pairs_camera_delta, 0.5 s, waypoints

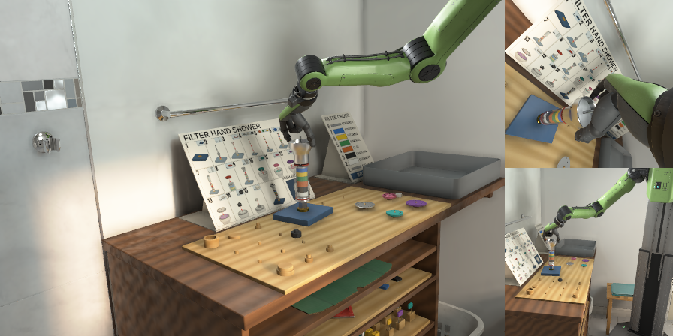R 134 -75 1253, 35 84 42, -62 -13 77, 52, tips 15 1 124, 15 93 125, 6 44 73, -10 40 65. Base. Camera 427, -6 -98 -21

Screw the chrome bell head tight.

position x=+1 y=+3 z=-2 rotation rx=+11.7 ry=-48.8 rz=-17.5 grip=-1 thumb thumb_x=+0 thumb_y=+0 thumb_z=+0 index index_x=+0 index_y=+0 index_z=+0 middle middle_x=+0 middle_y=+0 middle_z=+1 ring ring_x=+0 ring_y=+0 ring_z=+1 | base forward=+0 left=+0 turn_left=+0.0
